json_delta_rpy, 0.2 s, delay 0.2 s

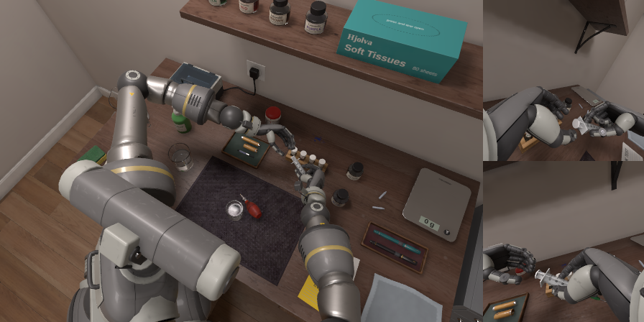R 677 197 161, -28 77 -57, 94 34 0, 4, tips 14 28 105, 13 52 106, 6 37 57, -8 34 51, -18 33 47. L 652 265 184, 29 -83 -48, -94 -33 0, 27, tips 13 -20 105, 18 -59 105, 3 -59 105, -10 -60 102, -23 -61 92. Camera 437 -154 985, 7 46 -88, 96 -26 -6

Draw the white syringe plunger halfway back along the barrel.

{"right": {"grip": 0.01}, "left": {"position": {"x": 4.2, "y": -10.2, "z": -2.7}}}
